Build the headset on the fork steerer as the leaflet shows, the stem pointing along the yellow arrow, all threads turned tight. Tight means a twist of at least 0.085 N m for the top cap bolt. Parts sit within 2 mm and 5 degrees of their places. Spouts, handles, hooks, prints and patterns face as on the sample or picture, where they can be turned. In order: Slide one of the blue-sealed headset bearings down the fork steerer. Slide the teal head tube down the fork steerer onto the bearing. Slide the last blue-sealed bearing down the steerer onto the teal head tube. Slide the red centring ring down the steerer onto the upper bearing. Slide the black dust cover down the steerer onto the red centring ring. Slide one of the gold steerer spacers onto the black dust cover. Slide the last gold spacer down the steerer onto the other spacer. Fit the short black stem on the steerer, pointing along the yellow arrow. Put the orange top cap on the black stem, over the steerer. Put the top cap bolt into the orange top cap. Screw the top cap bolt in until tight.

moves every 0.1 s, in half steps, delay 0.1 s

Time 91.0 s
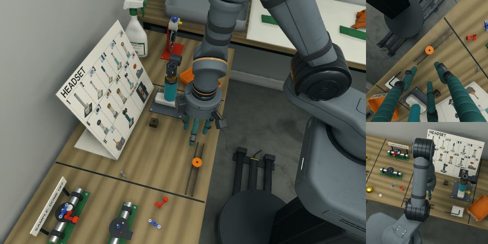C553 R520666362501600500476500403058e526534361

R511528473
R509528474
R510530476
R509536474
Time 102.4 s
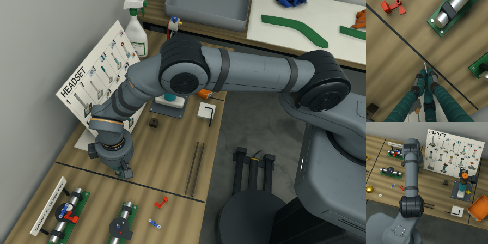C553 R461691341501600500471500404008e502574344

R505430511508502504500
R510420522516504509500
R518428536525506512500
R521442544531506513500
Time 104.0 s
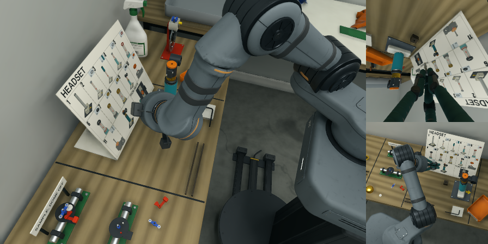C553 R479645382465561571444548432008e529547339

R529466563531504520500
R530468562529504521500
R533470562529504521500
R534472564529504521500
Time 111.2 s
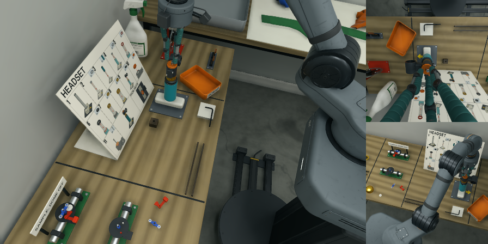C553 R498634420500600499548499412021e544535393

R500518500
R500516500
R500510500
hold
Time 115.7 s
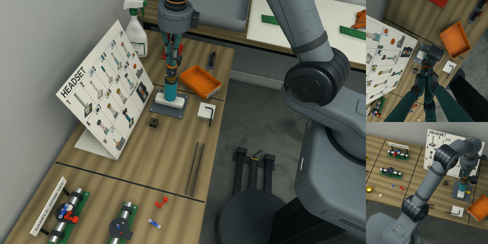C553 R498639420500600499558501581008e536535387

R500496500502500499508
R500498500500500500500
hold
R501502502500492500500
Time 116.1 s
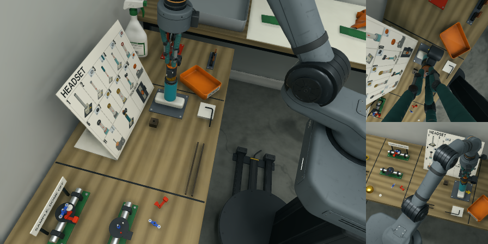C553 R498638421501600499558500581016e536535387

R502500499500454500500
R501500497500414500500
R500500500500396500500
R501500502500394500500
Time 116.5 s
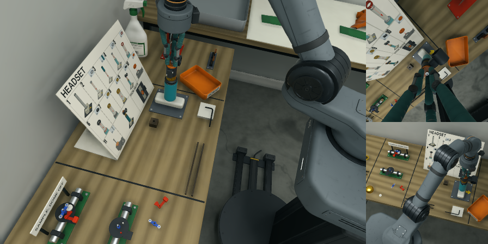C553 R498638421501600500508500600016e537535388

R500500500500394500500
R500500500500392500500
R500500500499392498500
R500500500499392498500e510504515
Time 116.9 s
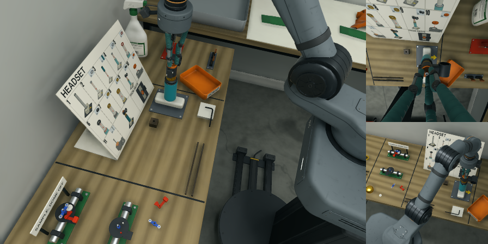C553 R498638421501600500432501574016e538535389

R500500500500392500500
R503500501498394501500
R500500500498394501500
R499500498500394500500
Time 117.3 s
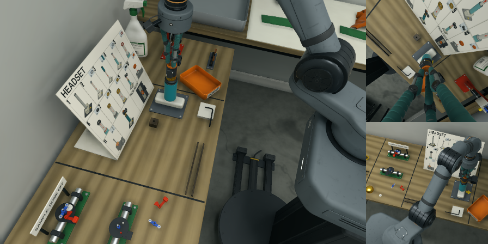C553 R498638421500600500401500511016e540535391

R500500500500392500500
R501500502499392498500
R500500500499394498500
R499500498500394500500
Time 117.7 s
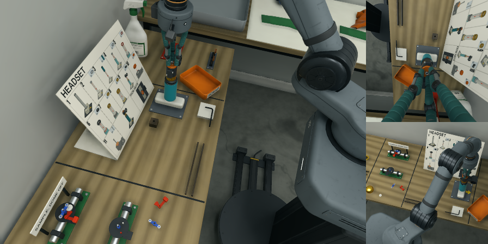C553 R498638421501600500425500434016e541536392

R500500500500394500500
R500500500500392500500
R500500500500392500500
R500500500500392500500
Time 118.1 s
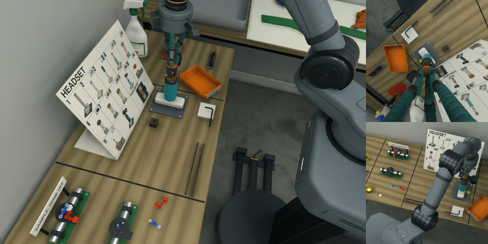C553 R498638420500600500496500400016e542536393

R500500500499392498500
R500500500499392498500
R500500500500392500500
R500500500500392500500
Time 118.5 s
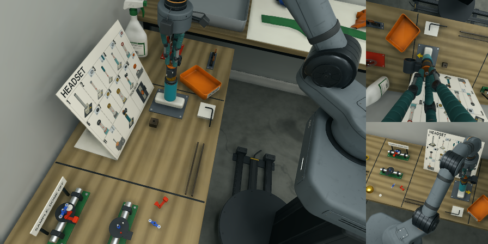C553 R498638421500600499577499437016e543537394

R500500500500392500500
R501500502500394500500
R500500500500392500500
R500500500500400500500
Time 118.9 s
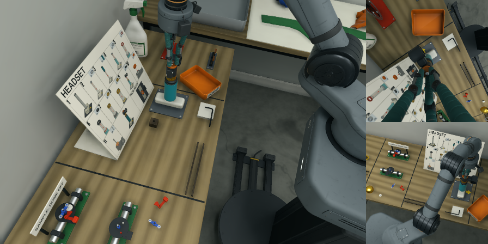C553 R498638421500600499599500513016e543538394

R500500500500438500500
R499500498500478500500
hold
R500500500
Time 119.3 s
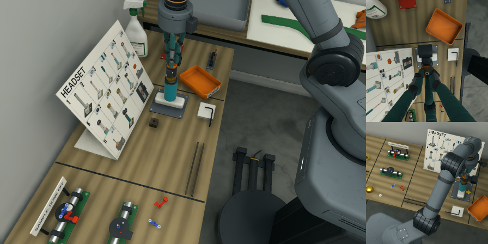C553 R498638420500600499591500540016e544538394

R500500500500500500484
hold
hold
hold
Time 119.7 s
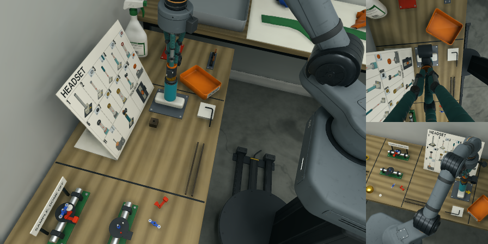C553 R498638421500600499591500540009e544538394

hold
hold
hold
hold
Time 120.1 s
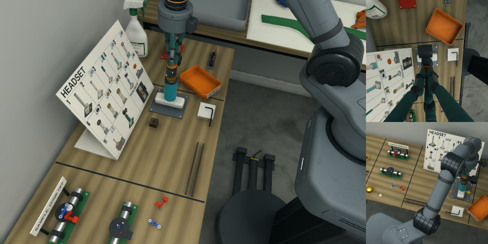C553 R498638421500600499591500540008e544538394

R500500500500508500500
R500500500500546500500
R500500500500586500500
R500500500500604500500
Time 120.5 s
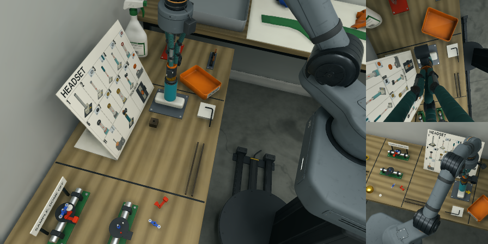C553 R498638421500600499600500507008e543538394

R500500500500606500500
R500500500500606500500e500500500
R500500500500608500500
R500498500500608500500
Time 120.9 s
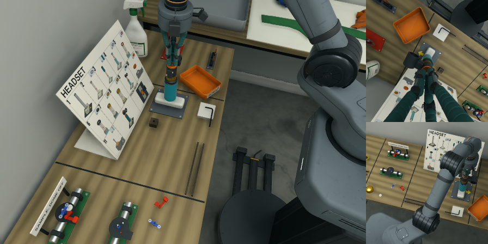C553 R498638421500600499573499432008e543537394

R500498500500608500500
R500498500500608500500
R500498500500606500500
R500498500501606502500
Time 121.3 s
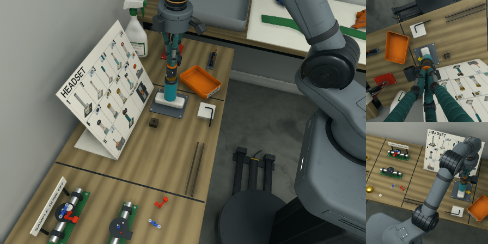C553 R498638421501600499510499401008e542536393

R500498500501608502500
R500498500500608500500
R500498500500606500500
R500498500500608500500
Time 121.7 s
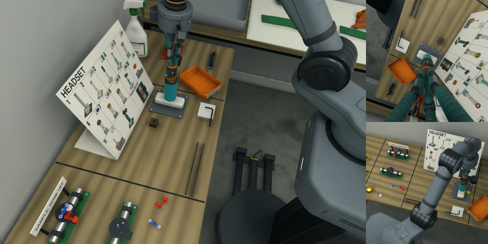C553 R498638421501600500427500431008e540536392

R500498500501608502500
R500498500501608502500
R500498500500608500500
R500498500500606500500e500500500
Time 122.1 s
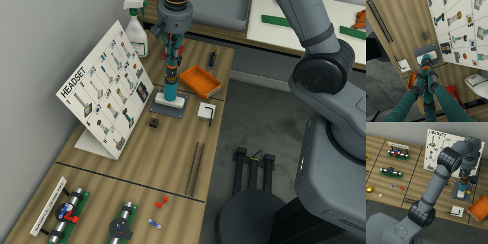C553 R498638421501600499400501507008e539535391

R500498500501606502500
R500498500501608502500
R500498500500608500500
R500498500500606500500
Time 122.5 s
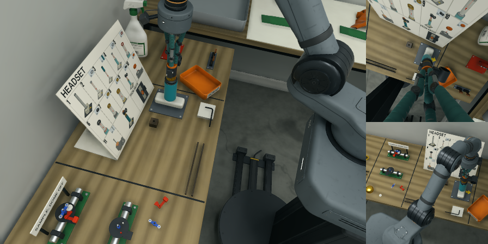C553 R498638421501600499437501578008e539535390

R500498500500608500500
R500498500500608500500
R500498500500608500500
R500498500500606500500
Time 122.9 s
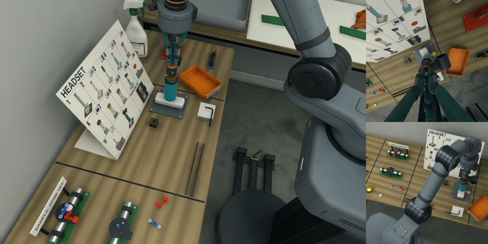C553 R498638421500600499504501600008e538535389

R500498500500598500500
R500498500500562500500
hold
hold
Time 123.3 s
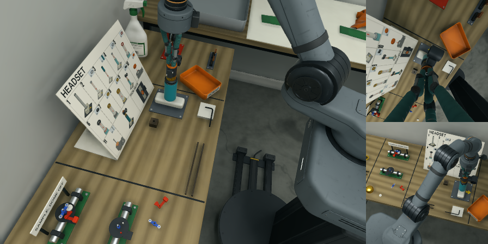C553 R498638421500600499558501581008e536535388

R500498500500500500500
hold
R500498500500500500510
R500498500500500500508
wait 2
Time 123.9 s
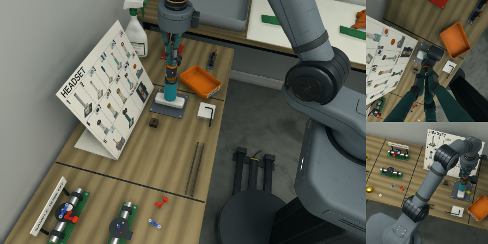C553 R498638421500600499558501581015e537535387

R500500500500492500500
R500500500500454500500
R500500500500414500500
R500500500500396500500
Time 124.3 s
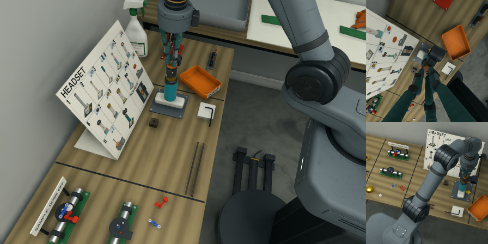C553 R498638421500600499537501593016e537535388

R500500500500392500500
R500500500500392500500
R500500500500394500500
R500500500500394500500
